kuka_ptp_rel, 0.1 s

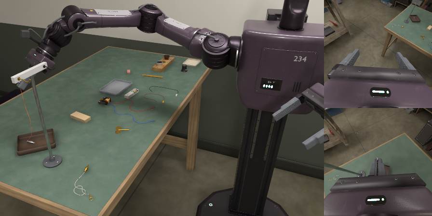R joints 59 117 -60 73 -46 14 -86, 342 -831 243, 62 -41 -67, -55 -83 0, 2. L joints 78 50 -48 133 -68 -3 -70, 425 -5 272, 39 -72 -58, -88 -48 0, 110. Torso joints 685. Camera 1052 -153 658, -83 -23 -50, -27 96 0

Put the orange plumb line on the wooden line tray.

R: PTP_REL {A1 1.53, A2 -0.16, A3 -3.79, A4 0.88, A5 2.64, A6 -0.54, A7 0.49}
R: GRIP(0.0)
